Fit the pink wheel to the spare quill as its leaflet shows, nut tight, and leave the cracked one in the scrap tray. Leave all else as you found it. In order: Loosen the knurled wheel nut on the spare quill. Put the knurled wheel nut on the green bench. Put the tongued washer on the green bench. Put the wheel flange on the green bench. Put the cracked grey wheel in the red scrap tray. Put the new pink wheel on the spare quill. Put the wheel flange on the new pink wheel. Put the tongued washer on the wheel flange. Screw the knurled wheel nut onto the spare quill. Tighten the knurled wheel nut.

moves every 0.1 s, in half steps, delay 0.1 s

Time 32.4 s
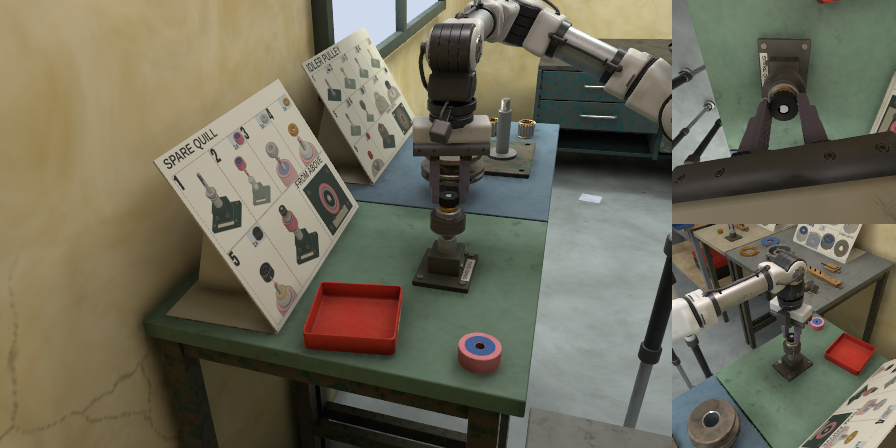C528 R538601457500600500401500512030e580547536

R500500500500454500500e496510502
R499500498500412500500
R499500498500388500500e487534505
R499500498498384501500
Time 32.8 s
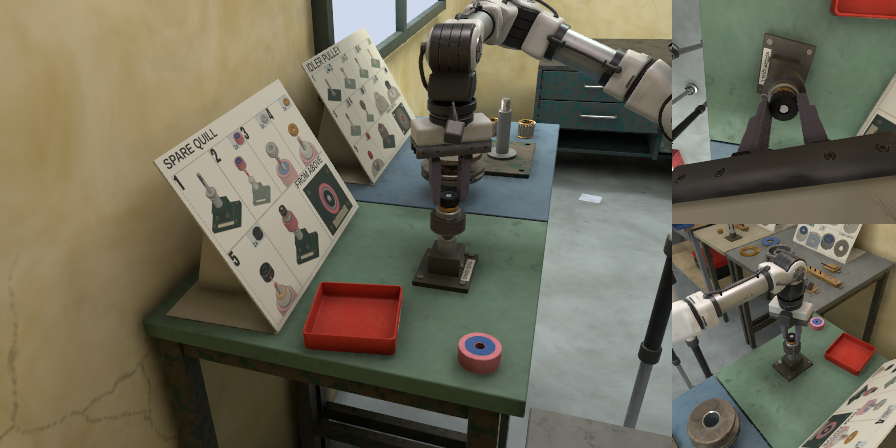C528 R538601457500600500404500470030e578551537

R502500499500384500500e488534504
R502500499500386500500
R502500499500386500500e491528500
R502500499499384498500
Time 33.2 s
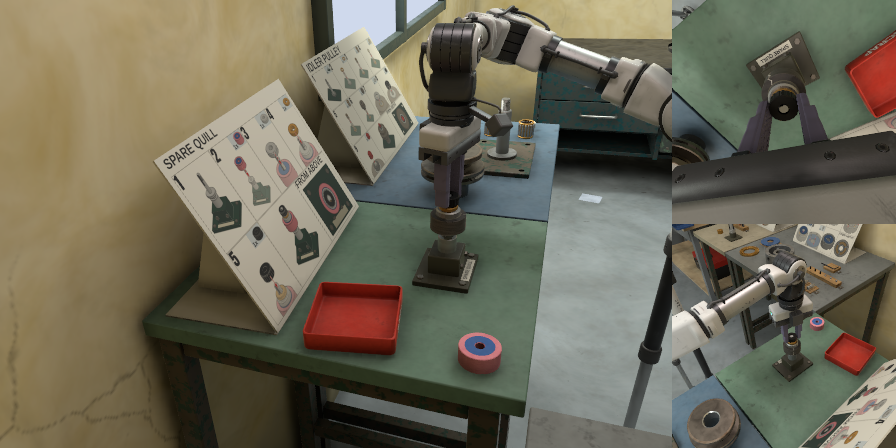C528 R538601457500600500457500410030e576558537

R502500499499384498500e493522499
R502500499500384500500e500498500
R502500499500384500500e500498500
R503500501500384500500e502494499
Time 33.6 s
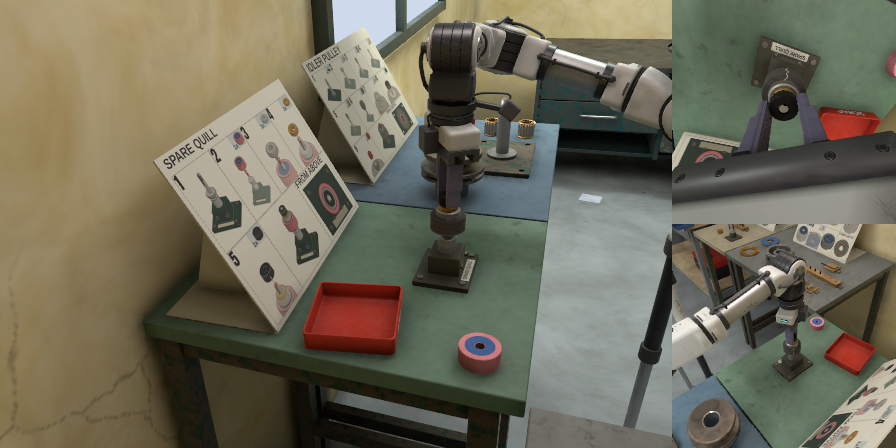C528 R538601457500600500538500408030e575560537

R503500501502386499500e502494499
R503500501502386499500e497506499
R501500502502384499500e499500498
R501500502502384499500e502494499
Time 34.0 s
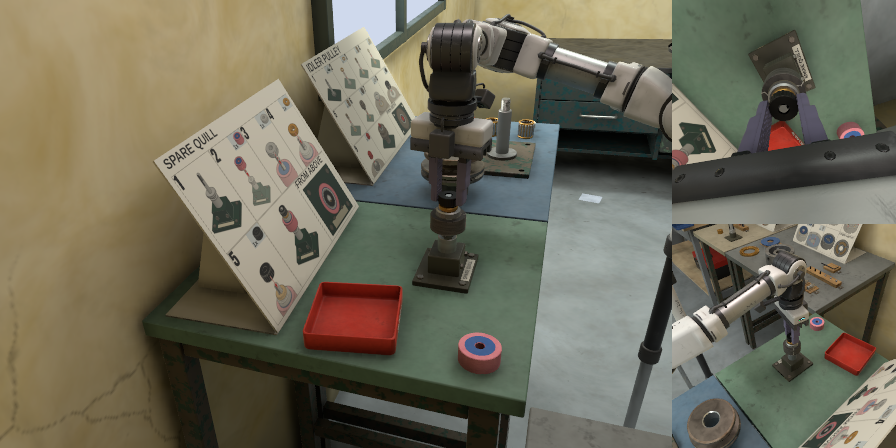C528 R538601457500600500594500466030e575560537

R501500502500386500500e499502498
R501500502502384499500e500500500
R501500502502384499500e500496500
R501500502500384500500e497506499
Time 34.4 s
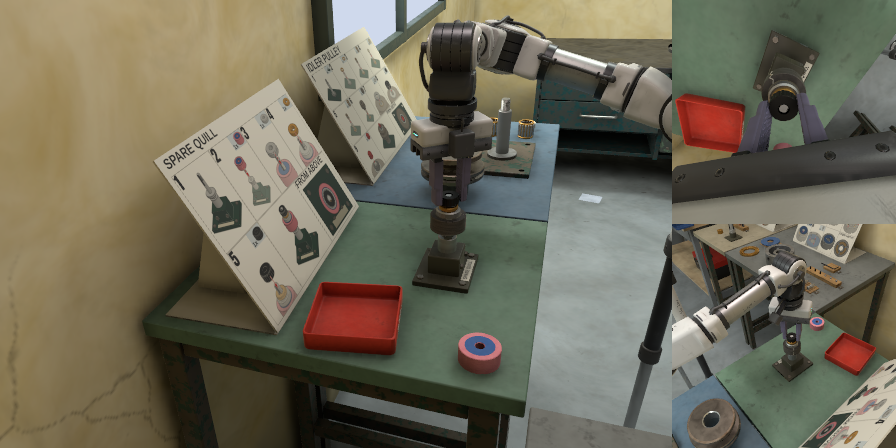C528 R538601457500600500588500547030e575560537

R498500501500386500500e502492499
R498500501500386500500e502492499
R498500501500386500500
R498500501500384500500e500500500
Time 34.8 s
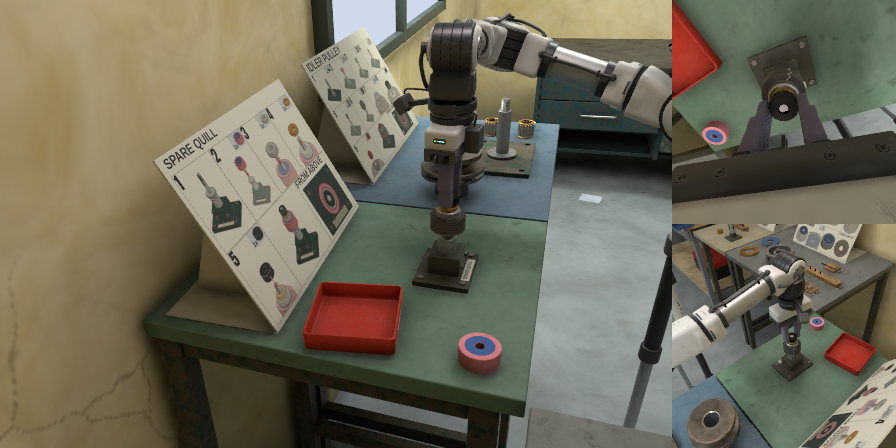C528 R538601457500600500526500597030e575561537

R498500501500384500500e502494499
R498500501501384502500e499502498
R497500499501384502500
R499500498500392500500e491524496
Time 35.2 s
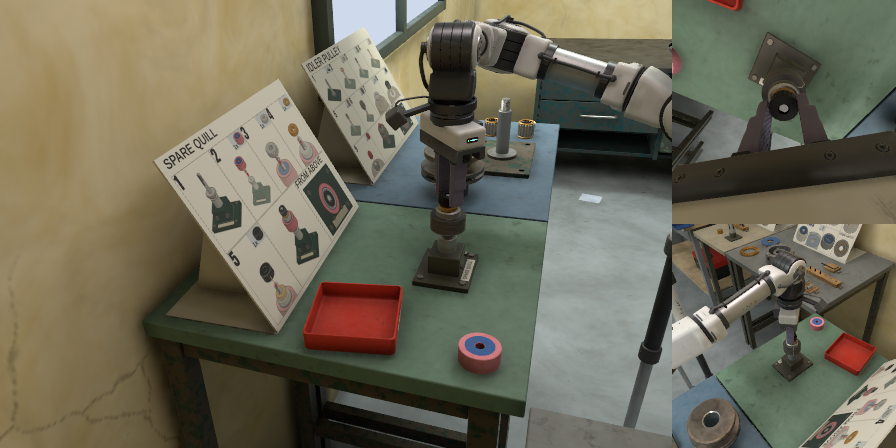C528 R538601457500600500446500584030e574562537

R499500498500432500500
R499500498500474500500
hold
hold
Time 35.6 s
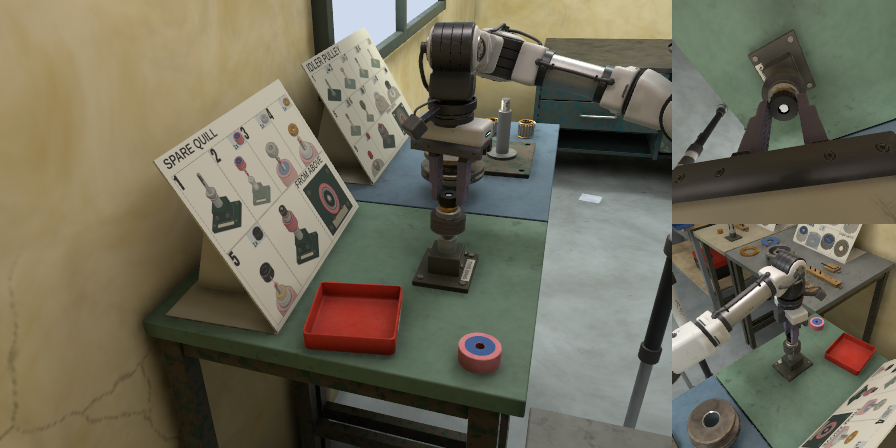C528 R538601457500600500417500555030e574564537

R499500498500500500510
R499500498500500500509
hold
hold
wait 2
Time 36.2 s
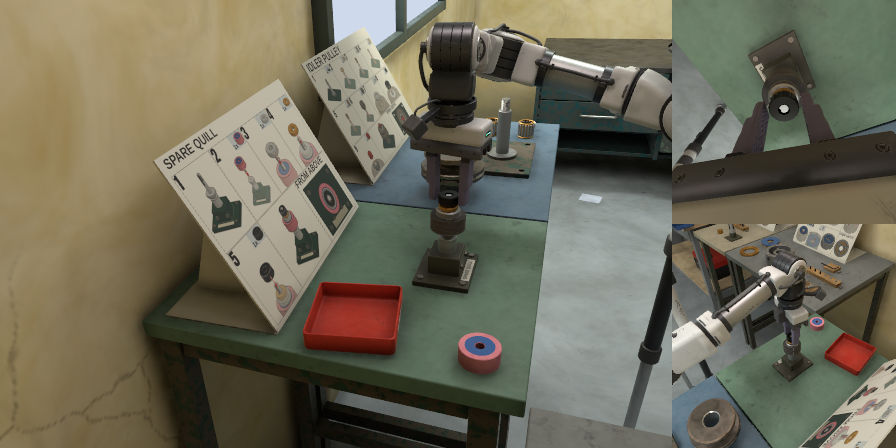C528 R538601457500600500417500555039e574564536

R500500500501508502500
R500500500501546502500
R500500500500588500500e508476503
R500500500500610500500
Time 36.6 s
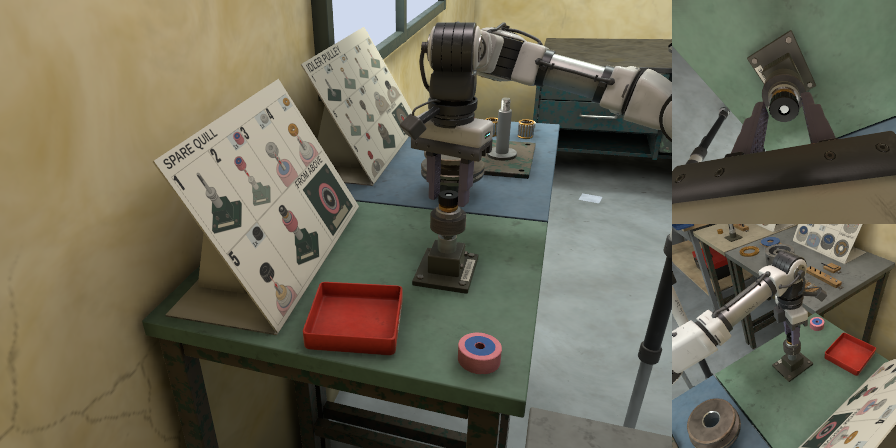C528 R538601457500600500430499572039e574562536

R501498502500616500500e511470504
R501500502498616501500
R500500500500616500500e513468503
R500500500500614500500
